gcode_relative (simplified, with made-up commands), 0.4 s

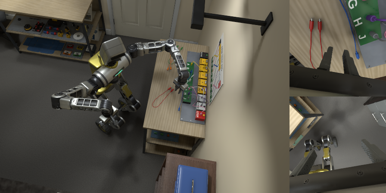R 339 -318 335, 0 0 -100, 0 -100 0, 110. L 482 278 109, -2 -10 -99, 99 -15 0, 26. Base. Camera 836 -627 1634, -30 39 -87, 77 64 3

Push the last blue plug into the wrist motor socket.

T2 G91 G1 X50.0 Y-45.3 Z-12.5 A-12.7 B1.6 C18.3 S25.6
